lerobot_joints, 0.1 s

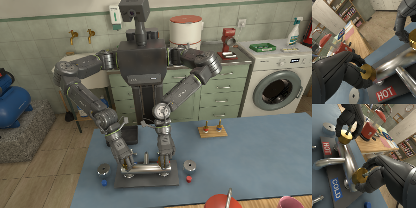R joints 105 27 -122 85 88 -33 29, 617 -74 93, -1 -1 -100, 83 56 -1, 38, tips 12 14 104, 20 65 105, 5 64 105, -8 33 49, -18 33 44. L joints 106 21 -122 88 66 -56 87, 620 76 94, 0 0 -100, -99 -11 0, 38, tips 11 -14 104, 20 -64 105, 5 -64 105, -8 -34 48, -18 -33 44. Torso joints 680. Base. Camera 1135 67 735, -82 -1 -57, 3 100 -6
{"right_j1.pos": 105.0, "right_j2.pos": 27.3, "right_j3.pos": -121.9, "right_j4.pos": 85.1, "right_j5.pos": 88.5, "right_j6.pos": -33.4, "right_j7.pos": 28.8, "right_grip.pos": 47, "right_thumb_x.pos": 11.8, "right_thumb_y.pos": 13.8, "right_thumb_z.pos": 104.2, "right_index_x.pos": 19.9, "right_index_y.pos": 64.7, "right_index_z.pos": 105.4, "right_middle_x.pos": 5.1, "right_middle_y.pos": 64.1, "right_middle_z.pos": 105.3, "right_ring_x.pos": -7.9, "right_ring_y.pos": 33.4, "right_ring_z.pos": 48.7, "right_little_x.pos": -17.6, "right_little_y.pos": 32.9, "right_little_z.pos": 43.9, "left_j1.pos": 106.2, "left_j2.pos": 20.7, "left_j3.pos": -122.3, "left_j4.pos": 88.5, "left_j5.pos": 65.6, "left_j6.pos": -55.6, "left_j7.pos": 87.2, "left_grip.pos": 47, "left_thumb_x.pos": 11.3, "left_thumb_y.pos": -13.6, "left_thumb_z.pos": 104.4, "left_index_x.pos": 20.1, "left_index_y.pos": -64.2, "left_index_z.pos": 105.1, "left_middle_x.pos": 4.6, "left_middle_y.pos": -63.7, "left_middle_z.pos": 105.4, "left_ring_x.pos": -7.9, "left_ring_y.pos": -34.4, "left_ring_z.pos": 48.4, "left_little_x.pos": -17.8, "left_little_y.pos": -33.0, "left_little_z.pos": 43.8, "t1.pos": 679.7, "forward.pos": 0.0, "left.pos": 0.0, "turn_left.pos": 0.0}

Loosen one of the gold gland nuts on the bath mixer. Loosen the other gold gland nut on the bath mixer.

{"right_j1.pos": 93.0, "right_j2.pos": 29.3, "right_j3.pos": -104.5, "right_j4.pos": 72.6, "right_j5.pos": 114.3, "right_j6.pos": -44.8, "right_j7.pos": -30.1, "right_grip.pos": 29, "right_thumb_x.pos": 13.6, "right_thumb_y.pos": 31.3, "right_thumb_z.pos": 100.4, "right_index_x.pos": 19.0, "right_index_y.pos": 54.9, "right_index_z.pos": 103.4, "right_middle_x.pos": 5.3, "right_middle_y.pos": 54.4, "right_middle_z.pos": 102.9, "right_ring_x.pos": -7.9, "right_ring_y.pos": 34.4, "right_ring_z.pos": 47.9, "right_little_x.pos": -17.6, "right_little_y.pos": 34.0, "right_little_z.pos": 43.1, "left_j1.pos": 105.1, "left_j2.pos": 11.2, "left_j3.pos": -122.3, "left_j4.pos": 79.4, "left_j5.pos": 73.0, "left_j6.pos": -73.6, "left_j7.pos": 109.9, "left_grip.pos": 28, "left_thumb_x.pos": 14.8, "left_thumb_y.pos": -34.2, "left_thumb_z.pos": 100.4, "left_index_x.pos": 19.3, "left_index_y.pos": -54.4, "left_index_z.pos": 104.1, "left_middle_x.pos": 4.8, "left_middle_y.pos": -54.5, "left_middle_z.pos": 102.8, "left_ring_x.pos": -8.9, "left_ring_y.pos": -35.4, "left_ring_z.pos": 47.4, "left_little_x.pos": -17.8, "left_little_y.pos": -34.0, "left_little_z.pos": 42.8, "t1.pos": 679.5, "forward.pos": 0.0, "left.pos": 0.0, "turn_left.pos": 0.0}
